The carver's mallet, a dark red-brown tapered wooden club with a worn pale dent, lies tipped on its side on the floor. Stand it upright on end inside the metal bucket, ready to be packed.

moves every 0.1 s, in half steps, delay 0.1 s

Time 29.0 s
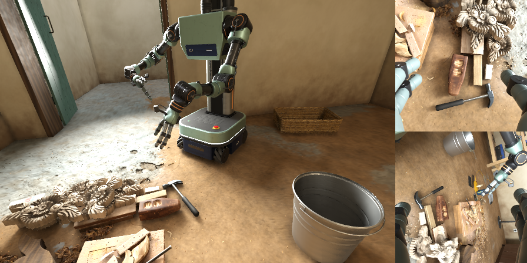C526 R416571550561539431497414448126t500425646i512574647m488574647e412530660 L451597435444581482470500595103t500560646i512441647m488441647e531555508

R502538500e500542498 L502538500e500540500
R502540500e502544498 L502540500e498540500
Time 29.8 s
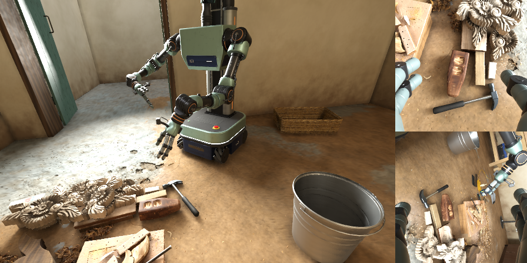C526 R416583550561539432497414448126t500425646i512574647m488574647e411543661 L451609435444581482470500595103t500560646i512441647m488441647e531571508

hold
hold
R500500500
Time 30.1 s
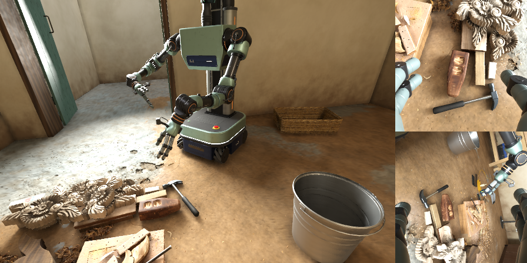C526 R416584550561539432497414448126t500425646i512574647m488574647e411543661 L451609435444581482470500595103t500560646i512441647m488441647e531571508

R500504500e502510498 L500506500e498506500
R502514500e500518498 L500516500e498516500
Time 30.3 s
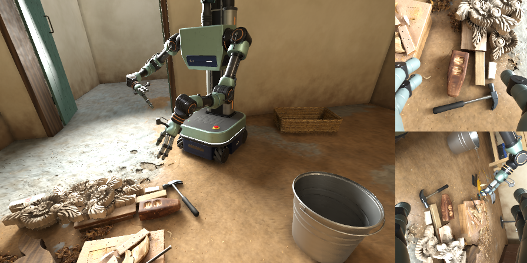C526 R416584550561539431497414448126t500425646i512574647m488574647e411543661 L451609435444581482470500595103t500560646i512441647m488441647e531571508

R502524500e500528500 L502524500e500526500
R502534500e502538498 L502532500e500534500
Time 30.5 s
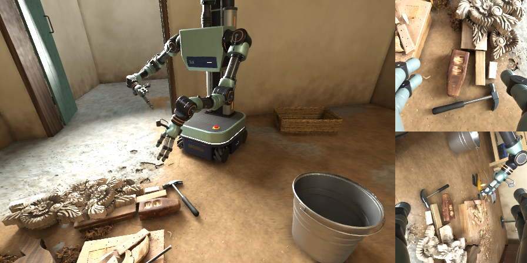C526 R416586550561539431497414448126t500425646i512574647m488574647e411545661 L451612435444581482470500595103t500560646i512441647m488441647e531572508

R502542500e505550497 L502544500e500540500
R500550500e509558495 L500552500e500542500
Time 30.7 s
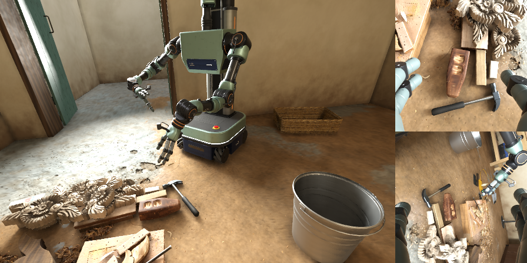C526 R416591550561539431497414448126t500425646i512574647m488574647e411549661 L451616435444581482470500595103t500560646i512441647m488441647e531576508

R500546500e505552497 L500546500e500542500
R502542500e502546498 L502540500e500542500
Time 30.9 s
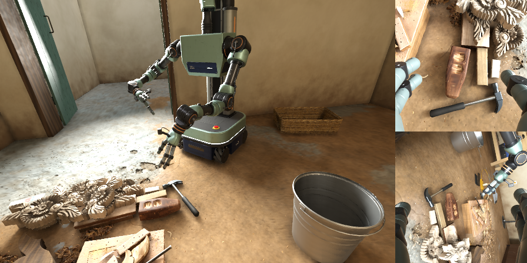C526 R416596549561539431497414449126t500425646i512574647m488574647e412555660 L451622434444581482470500595103t500560646i512441647m488441647e531581508

R502540502e500544500 L502540500e500542500
R502540502e500542500 L500540500e498540500
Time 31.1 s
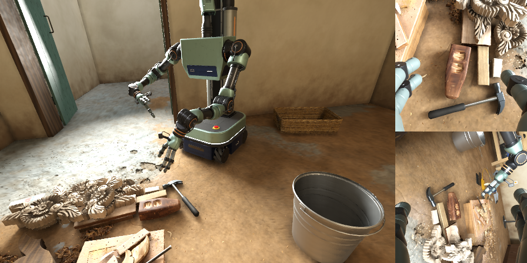C526 R416601549561539431497414449126t500425646i512574647m488574647e412560660 L451627435444581482470500595103t500560646i512441647m488441647e531586508

R500542500e502546498 L500540500e498542500
R500540500e502546498 L500540500e500542500
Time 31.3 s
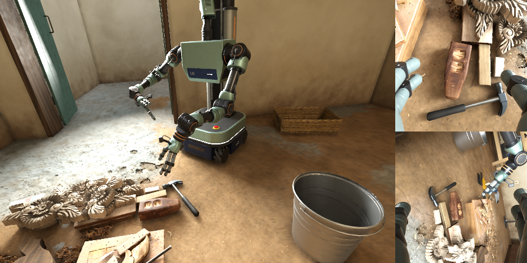C526 R416606550561539432497414448126t500425646i512574647m488574647e412565660 L451632435444581482470500595103t500560646i512441647m488441647e531590508

R502538500e500542500 L502538500e500542500
R502538500e500542500 L502538500e500542500
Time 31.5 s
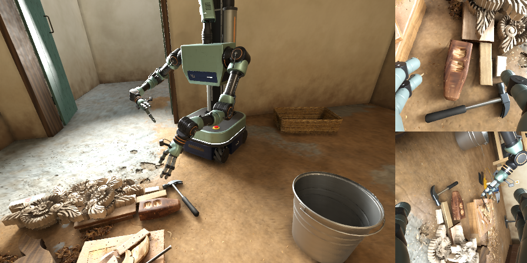C526 R416611550561539431497414449126t500425646i512574647m488574647e412569660 L451636434444581482470500595103t500560646i512441647m488441647e531595508

R500538500e500542498 L502540500e500540500
R500536500e500540500 L500538500e498540500
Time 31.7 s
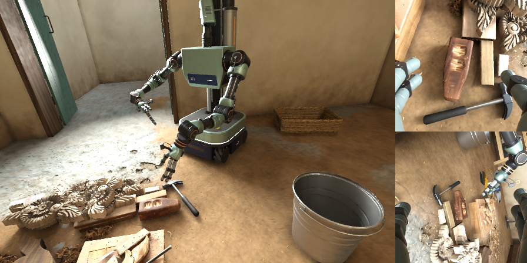C526 R416615549561539431497414448126t500425646i512574647m488574647e412574660 L451641435444581482470500595103t500560646i512441647m488441647e531599508

R502540502e500544500 L500540500e498540500
R502540502e502542500 L500538500e498540500
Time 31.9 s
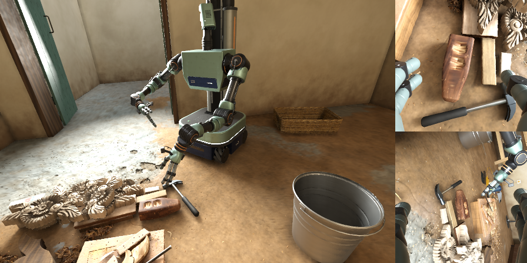C526 R416618549561539431497414448126t500425646i512574647m488574647e412578660 L451644435444581482470500595103t500560646i512441647m488441647e531604508

R502538500e500542500 L502538500e500540500
R500534500e498540500 L502536500e500540500
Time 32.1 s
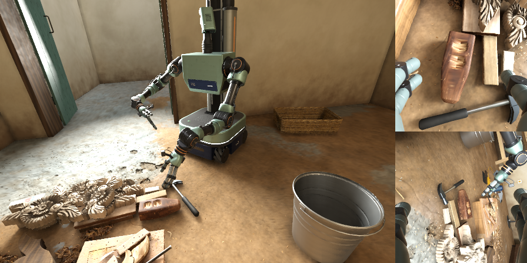C526 R416624550561539431497414448126t500425646i512574647m488574647e412583660 L451650434444581482470500595103t500560646i512441647m488441647e531608508

R500536500e500542500 L500538500e498540500
R500538500e500542498 L500538500e498540500
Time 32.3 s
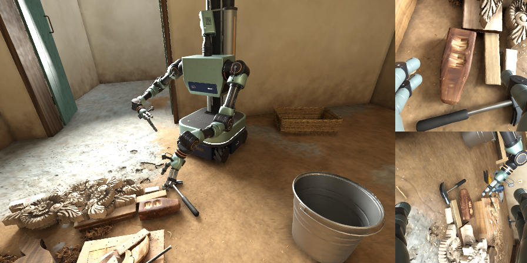C526 R416628550561539432497414448126t500425646i512574647m488574647e412587660 L451654435444581482470500595103t500560646i512441647m488441647e531613508

R502536500e500540500 L500536500e498540500
R502530500e494532501 L500530500e498540500
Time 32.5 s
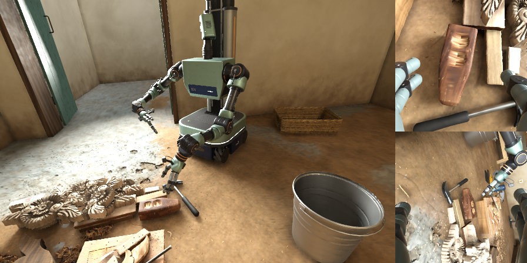C526 R416633550561539432497414448126t500425646i512574647m488574647e412592660 L451658434444581482470500595103t500560646i512441647m488441647e531617508

R500520500e491520503 L500520500e498532500
R500510500e496510501 L500508500e498518500
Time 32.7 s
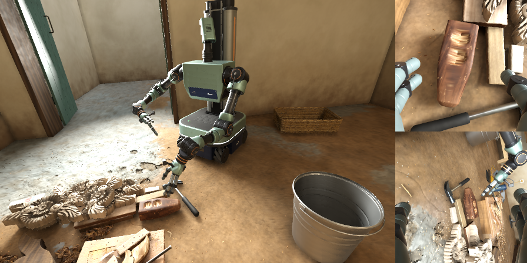C526 R416636549561539431497414448126t500425646i512574647m488574647e412595661 L451662434444581482470500595103t500560646i512441647m488441647e531622508

hold
R502498502
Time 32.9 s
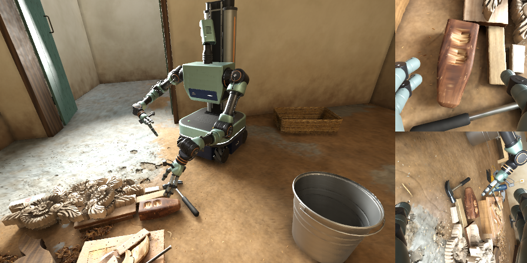C526 R416637549561539431497414448126t500425646i512574647m488574647e411596661 L451662434444581482470500595103t500560646i512441647m488441647e531624508

hold
hold
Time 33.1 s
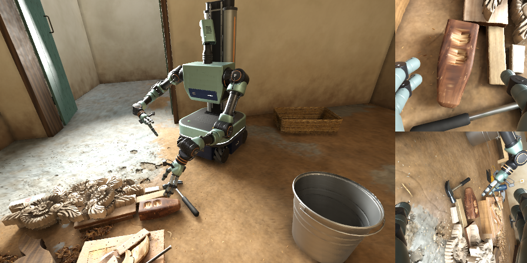C526 R416637550561539432497414448126t500425646i512574647m488574647e411596661 L451662434444581482470500595103t500560646i512441647m488441647e531624508

L500502500
L496510497495500503500
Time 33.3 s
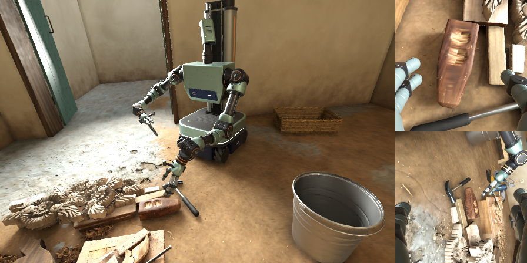C526 R416637550561539432497414448126t500425646i512574647m488574647e411596661 L451662434444581482470500595103t500560646i512441647m488441647e531624508

L491522494492500509500
L481540491487502514500
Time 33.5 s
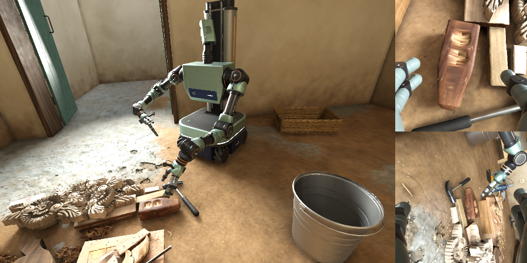C526 R416637550561539431497414448126t500425646i512574647m488574647e411596661 L450664434443580481470501595103t500560646i512441647m488441647e531624508

L474552485483502519500
L472560487483502519500
